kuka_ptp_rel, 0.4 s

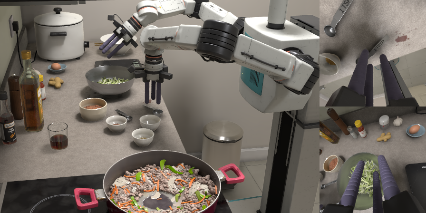R joints 128 80 62 124 48 66 -1, 646 -344 156, 76 7 -64, 40 -83 38, 40. L joints 117 14 70 102 88 87 37, 504 -66 45, 0 0 -100, -30 -95 -1, 34. Torso joints 690. Camera 881 1447 773, -23 -87 -44, -97 25 2

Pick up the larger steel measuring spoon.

R: PTP_REL {A1 -0.03, A2 -0.04, A3 -0.02, A4 -0.03, A5 -0.02, A6 -0.05, A7 0.05}
L: PTP_REL {A1 -0.64, A2 -0.60, A3 -0.28, A4 -0.36, A5 -0.19, A6 -0.38, A7 0.35}
